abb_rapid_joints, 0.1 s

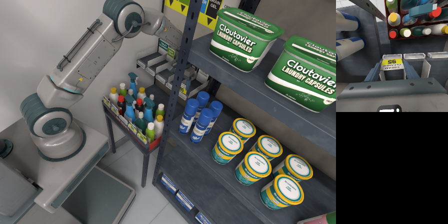R joints 21 44 -2 81 -5 49 -1, 628 -251 383, 6 -12 -99, 31 95 -10, 64. Torso joints 599. Base. Camera -118 -442 1000, 63 20 -75, 45 -88 14
MoveAbsJ [20.6,44.0,-2.1,81.4,-5.3,48.9,-0.9], vmax, fine, tool0;
g_MoveTo 64.0;
Set_torso [598.6];
Set_base [0.0,0.0,0.0];

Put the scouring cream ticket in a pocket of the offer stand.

MoveAbsJ [20.6,44.3,-2.1,81.3,-5.2,48.8,-0.9], vmax, fine, tool0;
g_MoveTo 54.1;
